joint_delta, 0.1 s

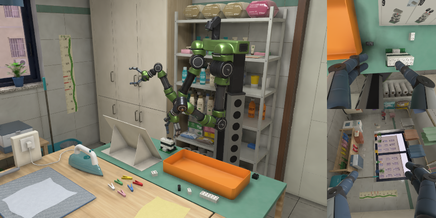R joints 14 17 139 0 -106 0, 609 -354 464, 97 -24 0, 0 0 100, 106, tips 0 -63 146, 12 61 147, -12 61 147. L joints 13 -5 131 41 -107 122, 424 229 159, 6 0 -100, 46 -89 3, 60, tips 0 40 146, 12 -38 147, -12 -38 147. Torso joints 622. Base. Camera 895 1832 840, -24 -93 -29, -97 25 0

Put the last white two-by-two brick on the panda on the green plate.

R500500500500500500499t500500500i500500500m500500500 L613536487550468329512t500505500i500493500m500493499 B500500500
